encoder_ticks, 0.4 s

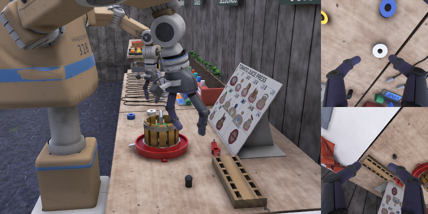R joints 118 52 -115 124 -73 2 32, 375 -319 256, 21 2 -98, -59 80 -11, 56, tips 0 -37 146, 0 36 146. L joints 93 67 -121 93 -61 0 57, 326 488 92, -1 -1 -100, -53 85 0, 60, tips 0 38 146, 0 -38 147. Torso joints 592. Base. Camera 252 -998 533, 7 95 -31, 100 -9 -2
3393,2642,741,3455,1214,2067,2417,56,0,-37,146,0,36,146,3102,2813,670,3108,1353,2045,2702,60,0,38,146,0,-38,147,592,0,0,2048

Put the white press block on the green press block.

3393,2642,741,3455,1214,2067,2417,57,0,-37,146,0,36,146,3014,2804,678,3029,1430,2047,2791,60,0,39,146,0,-38,147,592,0,0,2048
